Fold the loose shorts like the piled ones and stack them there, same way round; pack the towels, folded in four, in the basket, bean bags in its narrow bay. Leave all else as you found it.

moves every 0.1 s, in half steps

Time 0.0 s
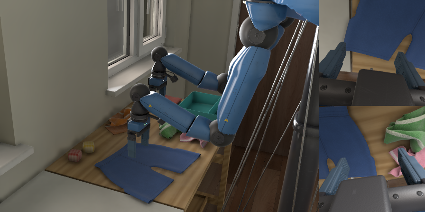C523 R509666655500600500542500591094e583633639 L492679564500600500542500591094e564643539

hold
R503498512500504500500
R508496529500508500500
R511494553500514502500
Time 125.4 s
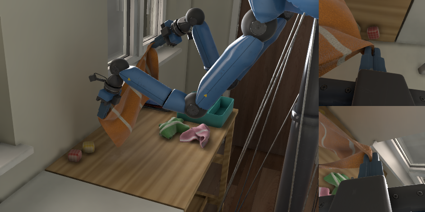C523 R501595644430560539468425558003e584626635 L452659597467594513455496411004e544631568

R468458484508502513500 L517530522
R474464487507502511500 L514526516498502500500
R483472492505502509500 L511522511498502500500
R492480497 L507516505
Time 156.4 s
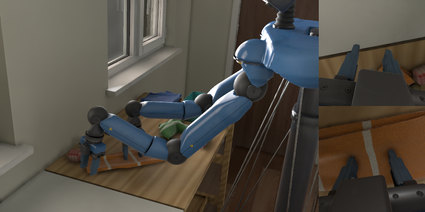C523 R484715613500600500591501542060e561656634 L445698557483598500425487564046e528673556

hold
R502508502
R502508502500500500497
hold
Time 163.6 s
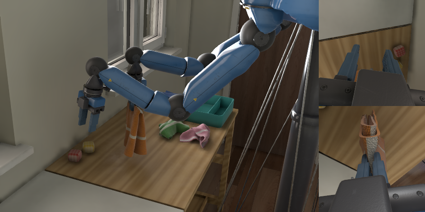C523 R484657614501600500591500542009e560609633 L445653557483598500425487564046e527627556

R500458500e500458500 L502458500e500460500
R500458500e500460500 L502460500e500460500
R500458500e500460500 L500460500e500460500
R502462500e500460500 L500462500e500460500
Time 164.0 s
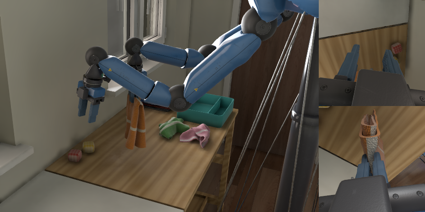C523 R484648614501600500591500542009e560600633 L445643557483598500425487564046e527618556

R502460500e500460500 L500458500e500458500
R500456500e500458500 L502456500e500458500
R500458500e500458500 L502458500e500460500
R502460502e500460500 L500460500e500460500
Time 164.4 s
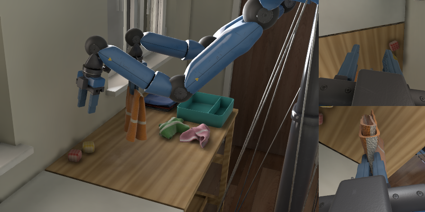C523 R484638614501600500591500542009e560590633 L445633557483598500425487564046e527609556

R502462502e500460500 L500464500e502460500
R500470500e500460500 L500470500e504462499
R500478500e500470500 L502478500e504472499
R500486500e500484500 L502486500e502484500
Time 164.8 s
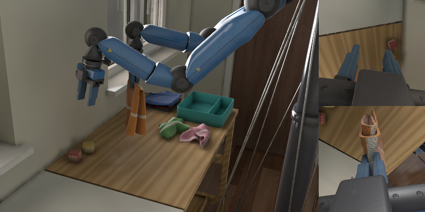C523 R484631614501600500591500542009e560582633 L445627557483598500425487564046e528601556

hold
hold
hold
hold
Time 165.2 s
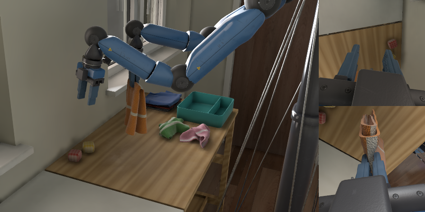C523 R484631614501600500591500542009e560582634 L445626557483598500425487564046e528601556

hold
hold
hold
hold
L500498500
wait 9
R502500516500498500500 L504502503500508500500
